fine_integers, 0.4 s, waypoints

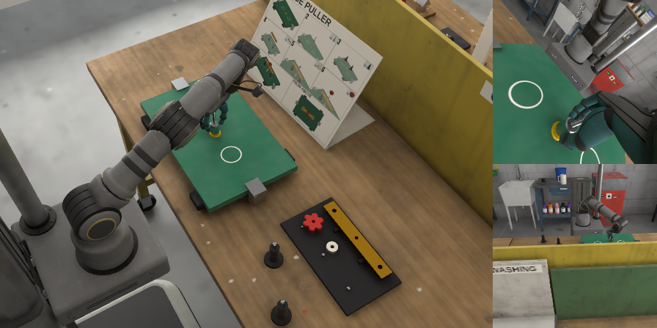R 450 169 79, 0 0 -100, -100 -6 0, 28, tips 12 19 105, 18 60 106, 3 60 105. Base. Camera 30 -715 1176, 31 52 -79, 86 -51 0
45047,16943,7897,22821,-21581,-52,2833,1244,1885,10457,1766,5966,10551,341,5990,10550,0,0,0

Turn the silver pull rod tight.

45016,16930,7875,22803,-21576,-15,564,1244,2385,10457,1764,5099,10558,343,5119,10556,7,6,-2
